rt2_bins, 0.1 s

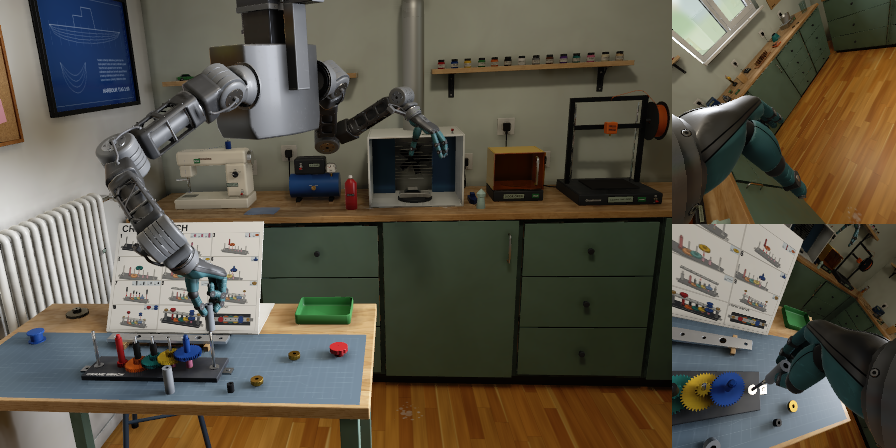R 268 -566 158, 0 -1 -100, -1 100 -1, 12, tips 15 35 123, 24 63 125, 7 61 124, -10 42 56. L 303 439 354, 0 0 -100, -100 0 0, 96, tips 15 12 123, 21 -106 124, 4 -106 125, -13 -107 122. Base. Camera 1159 -1285 660, -57 77 -28, 81 58 -5

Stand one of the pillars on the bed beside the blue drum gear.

0 128 127 127 132 135 128 255 128 128 128 128 128 128 128 128 128 128 128 128 128 128 128 128 128 128 0 128 128 128 128 128 128 128 128 128 128 128 128 128 128 128
